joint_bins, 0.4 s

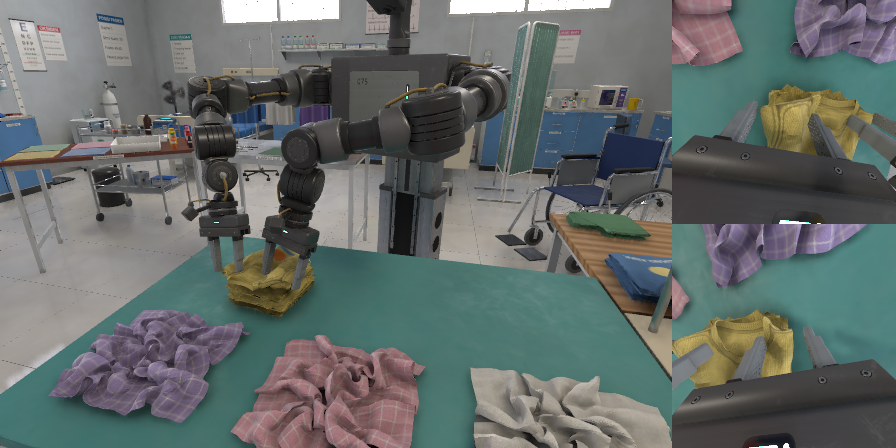R joints 88 20 -109 83 -54 -3 140, 609 -121 861, 18 21 -96, 23 -96 -17, 53. L joints 85 8 -100 82 -67 -14 167, 586 29 874, 23 -13 -96, 8 -99 15, 72. Torso joints 752. Base. Camera 1086 540 1277, -75 -55 -37, -59 81 0

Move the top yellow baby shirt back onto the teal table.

126 128 128 128 129 127 127 122 127 127 128 126 129 127 127 166 128 128 128 128
